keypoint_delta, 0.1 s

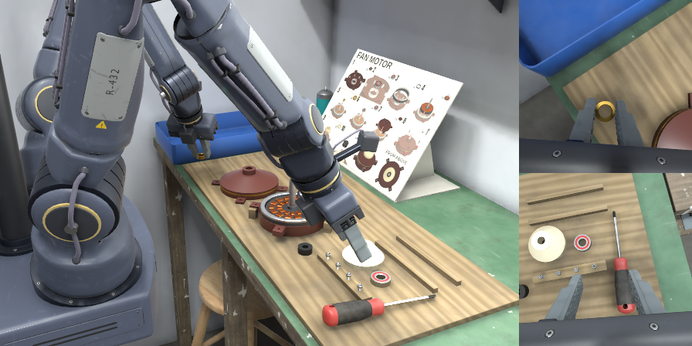R 141 434 712, 45 88 14, 30 0 -95, 54. L -149 503 1260, 13 89 44, 96 0 -27, 22. Base. Camera 568, 0 41 91, 100 0 0

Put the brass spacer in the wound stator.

R500500500 L524484465495500495539500490 B500500500
